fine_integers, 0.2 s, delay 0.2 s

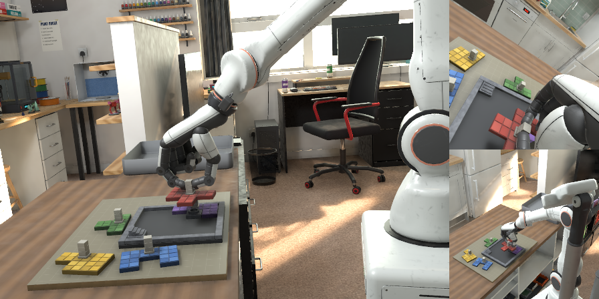R 551 -32 91, 2 -2 -100, 100 0 2, 0, tips 23 49 154, 26 80 157, 9 61 97, -13 57 86, -29 54 77. Camera 209 899 389, 26 -94 -21, -97 -25 -7
55133,-3182,9111,21991,22067,66,0,2342,4911,15404,2580,7964,15674,933,6096,9739,-1342,5658,8611,-2921,5416,7729

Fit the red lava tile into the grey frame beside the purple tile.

55126,-2101,7618,19928,24017,319,0,2563,6354,14771,2825,6545,14890,920,6150,9813,-1369,5687,8606,-2846,5410,7702
